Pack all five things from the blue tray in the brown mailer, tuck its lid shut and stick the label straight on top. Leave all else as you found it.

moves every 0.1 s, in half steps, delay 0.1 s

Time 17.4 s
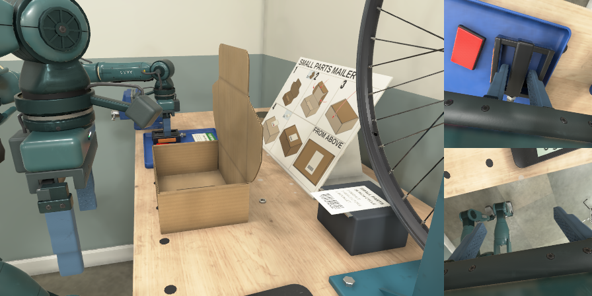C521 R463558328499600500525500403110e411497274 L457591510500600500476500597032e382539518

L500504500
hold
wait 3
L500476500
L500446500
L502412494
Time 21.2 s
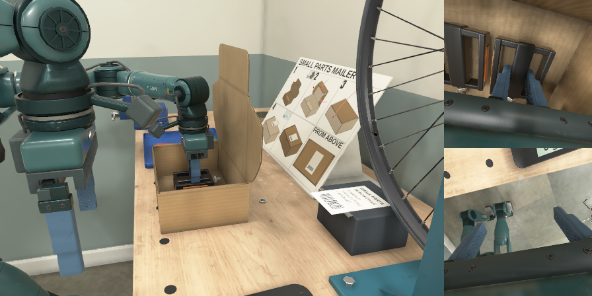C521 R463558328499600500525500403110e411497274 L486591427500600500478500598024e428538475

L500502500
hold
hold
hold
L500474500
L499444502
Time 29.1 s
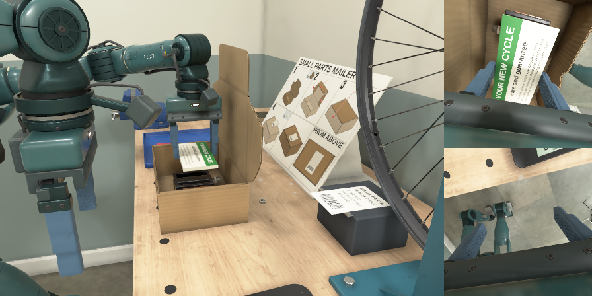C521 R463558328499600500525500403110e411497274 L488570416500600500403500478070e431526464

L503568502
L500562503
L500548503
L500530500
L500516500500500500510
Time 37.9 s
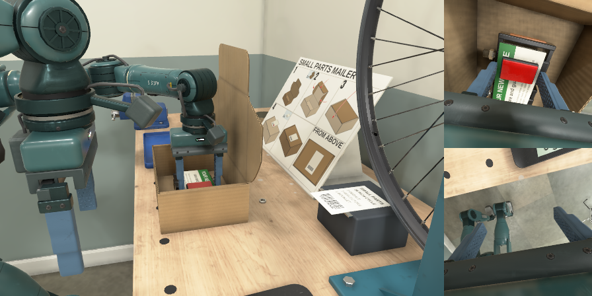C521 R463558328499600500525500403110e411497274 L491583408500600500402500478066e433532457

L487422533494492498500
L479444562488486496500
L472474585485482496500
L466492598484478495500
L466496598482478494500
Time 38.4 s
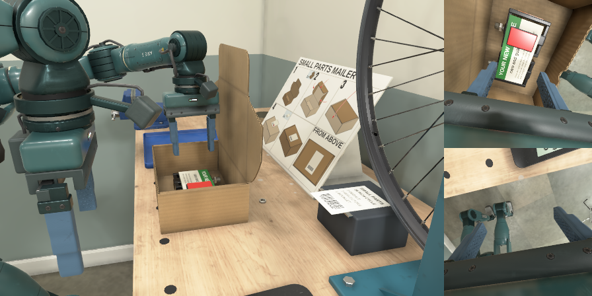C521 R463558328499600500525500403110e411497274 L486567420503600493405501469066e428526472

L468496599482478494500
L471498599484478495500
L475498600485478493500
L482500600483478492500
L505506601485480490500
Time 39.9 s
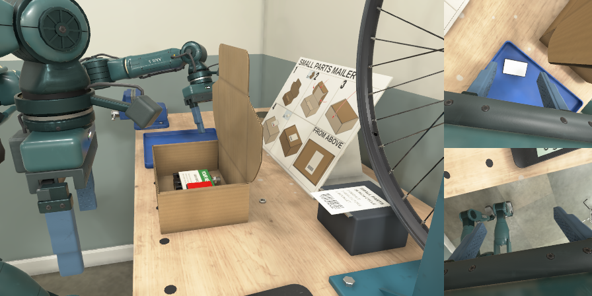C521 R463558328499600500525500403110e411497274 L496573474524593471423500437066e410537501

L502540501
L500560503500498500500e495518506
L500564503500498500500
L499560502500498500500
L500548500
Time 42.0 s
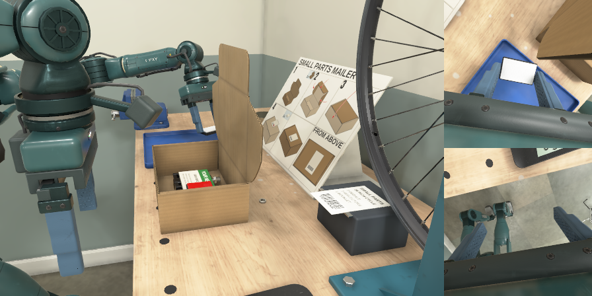C521 R463558328499600500525500403110e412497274 L492571471524593471423500436055e407536504

L454482403499526502500
L482494390499532502500
L506498385500534500500
L518502387500534500500
L518504390500532500500
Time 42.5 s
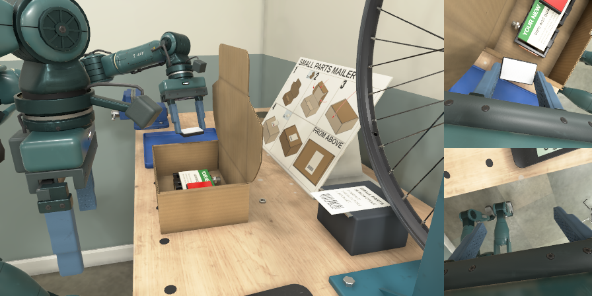C521 R463558328499600500525500403110e412497274 L483566446517593467410500456055e411534501

L515506403500528500500
L512506423500524500500
L506504457
L501502486498504499500
hold
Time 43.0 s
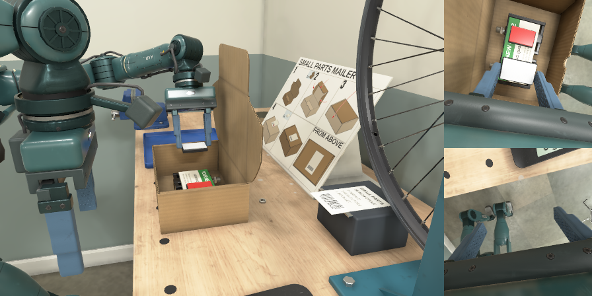C521 R463558328499600500525500403110e412497274 L487567424508593464403500478055e423534486

hold
L500516500
L500536500
L500552503
L500556503e497522508
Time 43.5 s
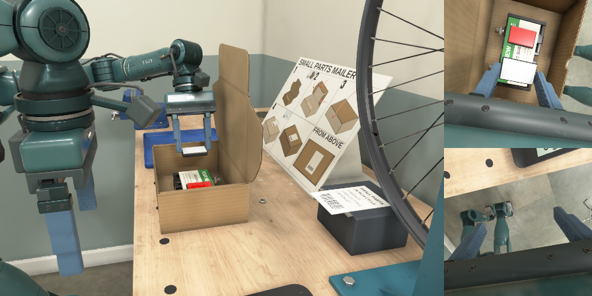C521 R463558328499600500525500403110e412497274 L487571424508593463402500478055e422536487

L499552502e498516506
L500542500e496514505
L500528500e499516502
L500516500500500500511e500510500
L500508500
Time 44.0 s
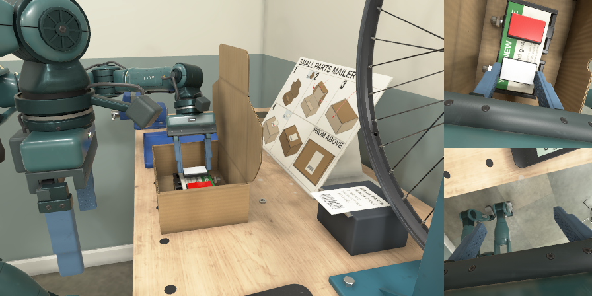C521 R463558328499600500525500403110e411497274 L487582424508593463403500478055e421541488

hold
hold
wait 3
R500500497500502500500
R501498493500504500500
R501496488503506500500
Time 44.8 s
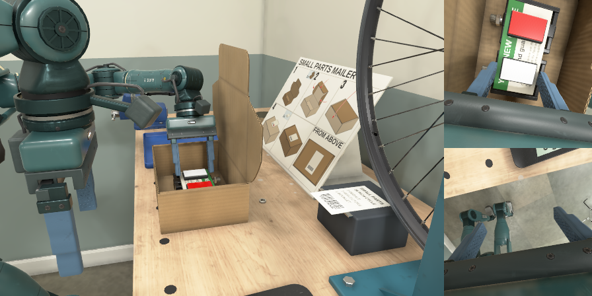C521 R463558328499600500524500403110e411497274 L487584424508593463403500478066e421542488

R501496486506510499500e486506489
R499496482506512499500e481506488
R500494477506514499500e481510485
R500494474507516501500e480516484
R499494472509518502500e476518481
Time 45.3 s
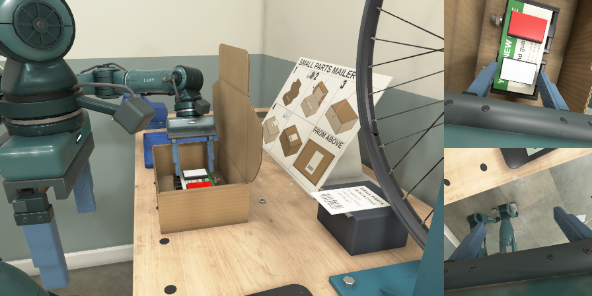C521 R464556323500600505514505401110e408500271 L487583424508593463403500478066e421541488

R496496469510520503500e476524479
R495498471513522503500e474528477
R497500472513522503500e476530479
R495502473515522504500e479536478
R494504475516520505500
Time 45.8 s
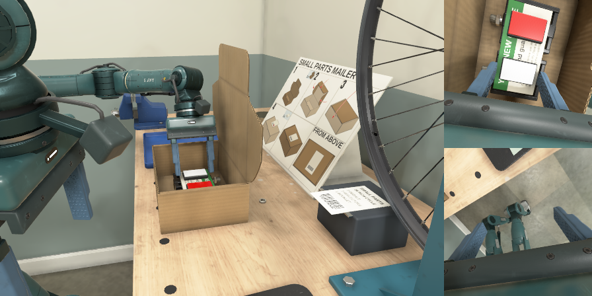C521 R463556315500599516495516401110e401507265 L487583424508593463402500478066e421541488

R496508479518520506500
R497510485518518509500e491546483
R497510490518518509500e495552483
R498512496520516510500e501556486
R500514503520512510500e506552489
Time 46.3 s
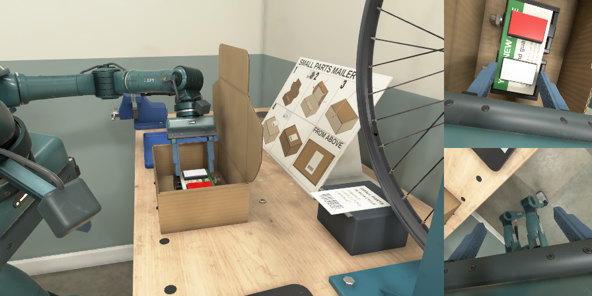C521 R462558311497594533476531408110e398519260 L487584424508593463403500478066e421541488

R503514510519508512500e513550493
R505512517519508512500e521550496
R509512525517506514500e533550500
R514510534517502514500e540546504
R518508542515502514500
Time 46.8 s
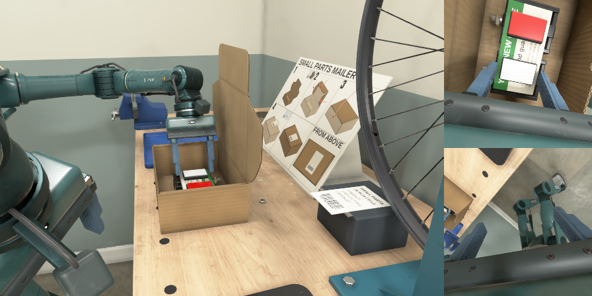C521 R463561316490587549465543417110e402532258 L487583424508593463403500478066e421541488

R521504547512500514500e552536515
R524500554510498513500
R527496559507498513500
R526492564503498512500e572526534
R526486564498498509500
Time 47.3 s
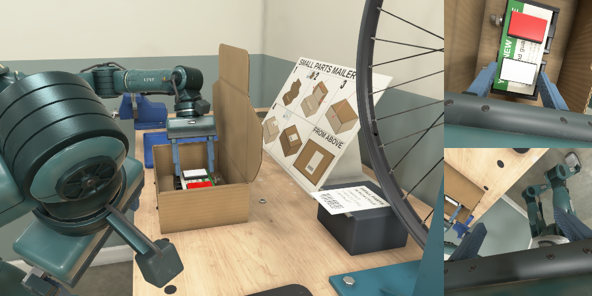C521 R469561328480580556460546421110e417544264 L487583424509593463403500478066e421541488

R523478564494498508500e553448529 Le502502501
R522478563491498508500e548432530 Le502498501
R523474559488500506500e548434535
R522472556482500504500e551444542
R517472546482502501500e539448538
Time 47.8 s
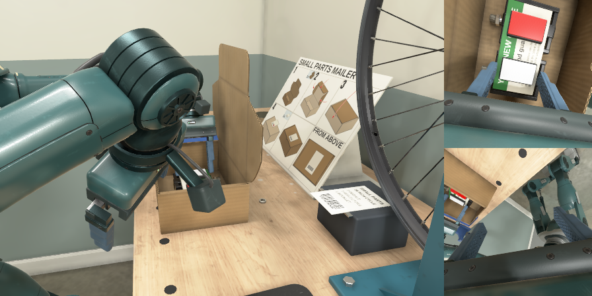C521 R475556345472582550459536417110e432536273 L487583424508593463403500478066e421541488

R513476538483504499500e528450535 L500502500
R513474533481506498500e524446537
R513472528481506498500e518446535
R511472521482506496500e512450530
R510474516484508495500e507454526
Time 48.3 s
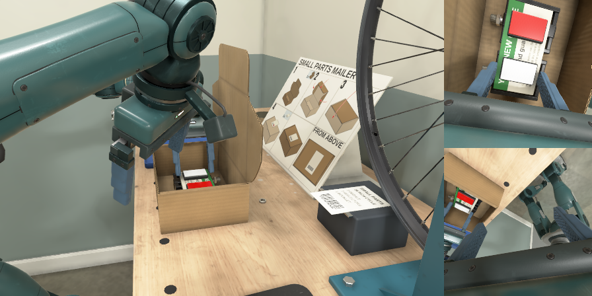C521 R479549354475590536455522413110e441522283 L487583424508593463403500478066e421541488

R511476511485508493500e503456525
R508478509485508493500e500460523
R507480508487508495500e500464520
R506482505489506494500e498470516
R506486502492504497500e497476513
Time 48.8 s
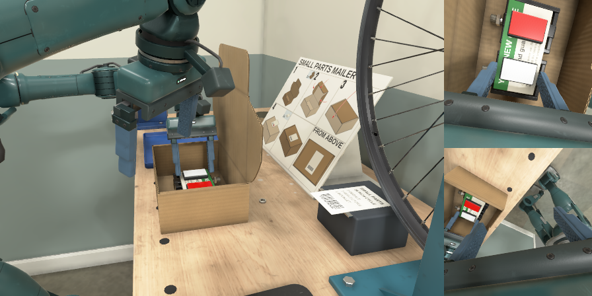C521 R481543357482595525450513414110e442511289 L487583424508593463403500478066e421541488

R504490501494504498500e497482510
R503492500497504498500
R502496501498502499500
hold
R500500500
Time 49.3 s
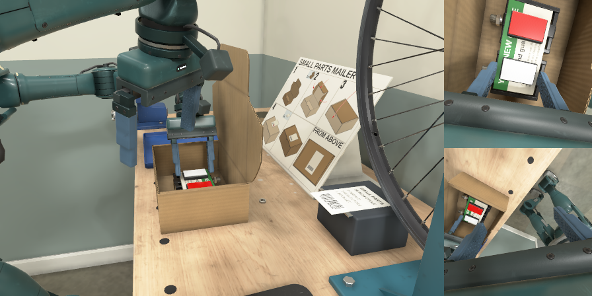C521 R482541357484596522448511415110e441507292 L487584424508593463403500478066e421541488

hold
hold
L500474500
R502500501500502500460 L499446502
R509500505502510501460 L499420507
R517502508503518505460 L496412518497500500460
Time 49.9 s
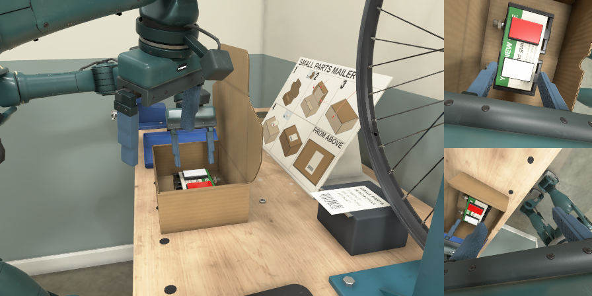C521 R482541357484596522447510416102e441507292 L487576425508593463403500478066e422539488

R526502513504526508460 L494418543494500498500
R532502515505532509460 L491434569491500498500
R535502517507536511460 L489446585488500499500
R536502516507536511460 L489452588487500497500
R536502516507536511464 L489452588487500497500
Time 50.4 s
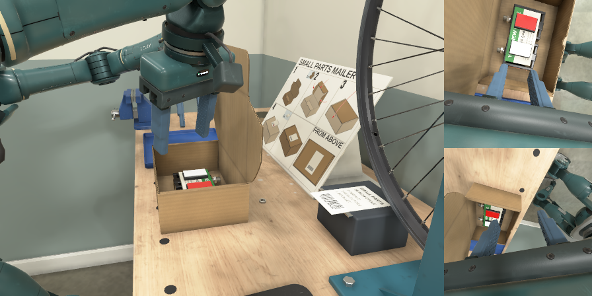C521 R490542361483594531426509434057e444507295 L485558440510590457403500477029e416532495

R535502517507536511500 L489452588488500499500
R543502516507536511500e511496521 L492454591488500499500
R553502516505536509500 L499456588488500499500
R574502515505534509500 L523464581487500497500
R593504514507530508500 L547474570488500496500
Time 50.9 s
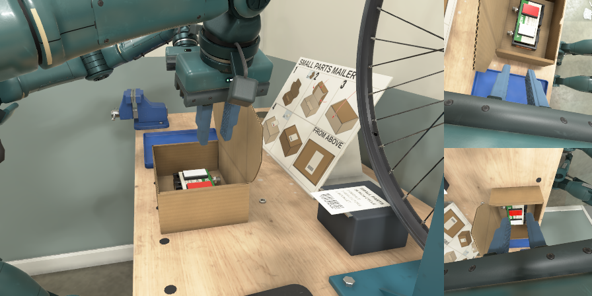C521 R502542365486590540408503462026e447507301 L483545464512584447403500477026e409530502

R590504512505524507500 L560488547491500498500
R572502508502516504500 L557496527494500498500
R543500506502510501500 L537500511
L515502504
R503498500
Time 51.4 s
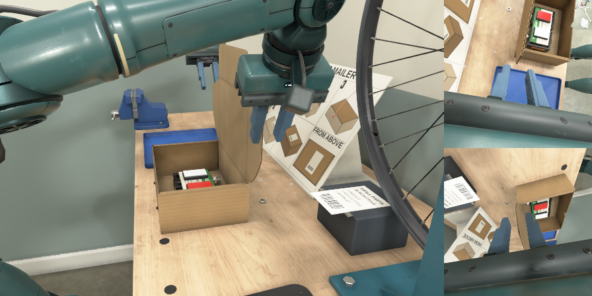C521 R520543368489588545402499478026e456511320 L495543473514580441403500478026e418524490

hold
hold
hold
hold
R499510514500496500500 L505512484
R499522530500494500500 L509526469
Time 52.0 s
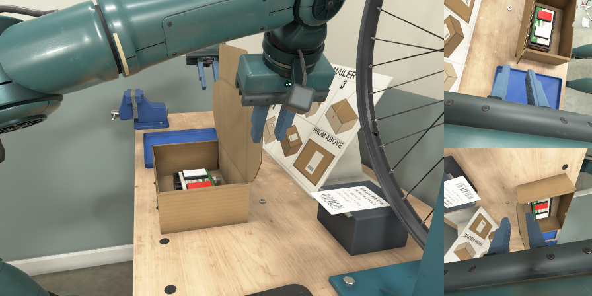C521 R520543368489588545403500478026e456511320 L496543473514580442403501477026e419524490

R496530540 L510532462
R492528542500498500500 L508528463
R491524541 L507516472
R492522537500498500474 L505510484500500500474
R495516526500500500500 L502504494
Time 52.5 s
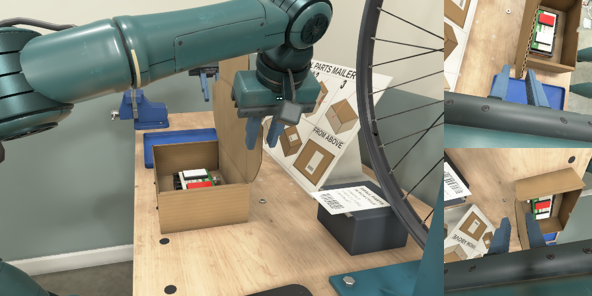C521 R518549377488588545403500475026e457513322 L498549465514580442403500477026e419529491

R496508515
R498502506
hold
hold
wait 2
R496500499500506500500 L496500499500492500500
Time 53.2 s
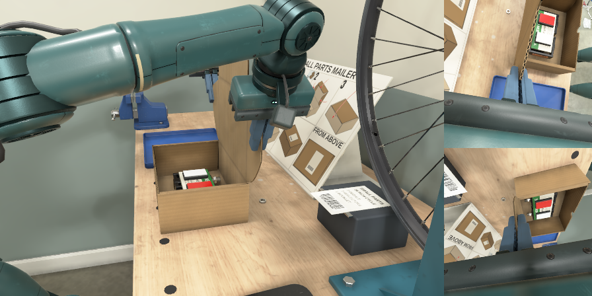C521 R517551381488588545403500475002e457514323 L498550464514580442403500478002e419529491

R491500498501516498500 L491500498498482499500
R487502497500526497500e480478448 L485500496500472497500
R481502498501534498500 L482500494500466497500
R480502500501536498500 L481500492500462497500
R480502500501538498500 L482500491500462497500
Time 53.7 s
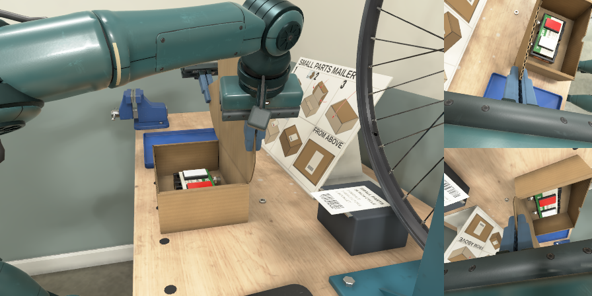C521 R515551381496588547401501489002e454510313 L496550463523580445407502463002e411533500

R479502501501538498500 L483500489500462497500
R479502501502538497500 L483500489500462497500
R479504504504536498500 L483500486500462497500
R481504505503536500500 L483502486500462497500
R482504506503538500500 L485502486498462499500
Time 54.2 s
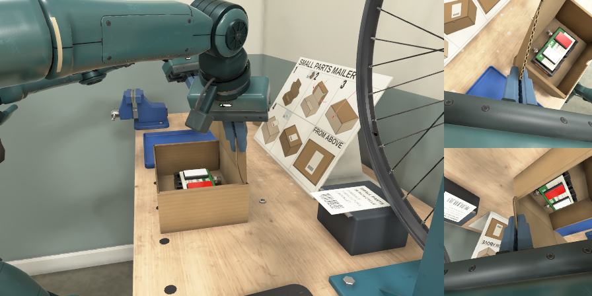C521 R509551381517587546404505527002e447505302 L490550460545578457427505432002e400534509

R482504506504538498500 L487502485498462499500e483484509
R482504506502536497500 L487502485498462496500
R481506508504536495500e485480496 L485504483499462494500
R483506509505538497500e490488497 L488504483498462493500
R483506509507536495500e493492499 L489504481498462493500
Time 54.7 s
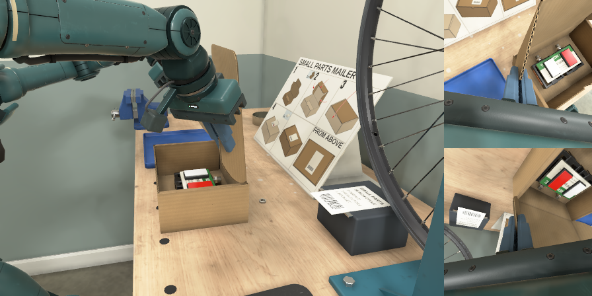C521 R505552383535585540418506558002e441499299 L486551456561575474455506411002e395532512

R484506510507536495500e498494503 L489504481498464493500
R484508510507536495500e501492508 L490504480498464493500
R485508513508538496500e501486518 L492504481497462495500
R485508513508538496500e503488522 L493506479495462493500
R486508515508536496500e509494525 L495506481495462493500
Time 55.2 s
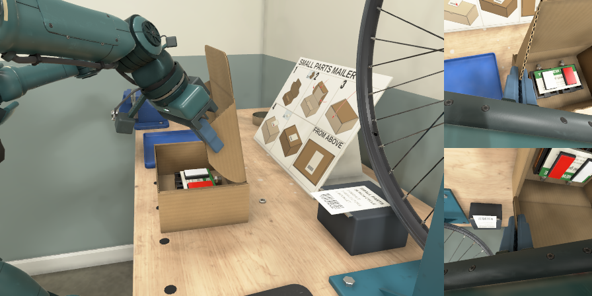C521 R500553385551580531443505582002e440496301 L483552451571570495488506401002e398530510

R487508513508536496500e509492527 L495506481496464492500
R487510513511534493500 L494508482496466489500
R486514512511532489500 L492512484495468483500
R483518509514528483500 L490516484496470479500
R483520505514524478500 L488518486500476474500
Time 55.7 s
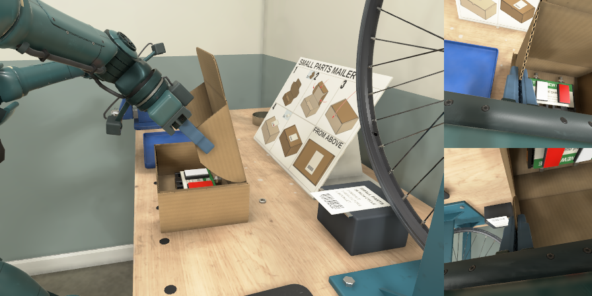C521 R496555389565573519471501596002e441492309 L482554446577562516520501402002e406529504

R482526501513516474500 L486522489502484471500
R481530498512512469500 L483528492505490468500
R482532496510506467500e522518527 L483530492506492467500e513522490
R485532493509502469500e525522527 L485530490506496467500e519476479
R491530493505498474500e524524521 L489526489505498471500e525408459
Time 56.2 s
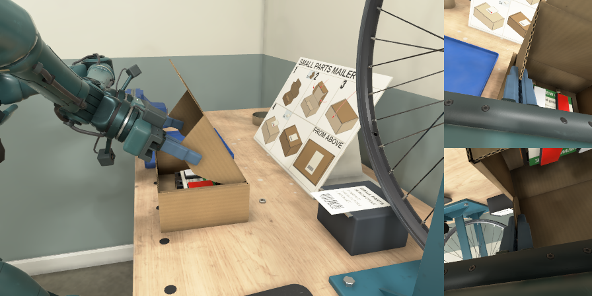C521 R491561389585550517483495598003e445494315 L478561443589537528532494405002e411536500

R493526492503496477500e522526517 L492524491504500478500e530366429
R495522493499494482500e519524515 L494518498505500481500e527368407
R497516495499496489500e511516509 L498510503503500490500e516416431
L500502503e503466470
hold
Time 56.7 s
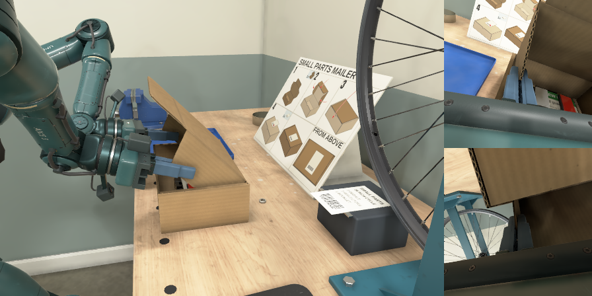C521 R489566388593531522478497598002e450500320 L476566442594516529531491405002e418510484

hold
R498506499502500501518
hold
L502498501500500500500
hold
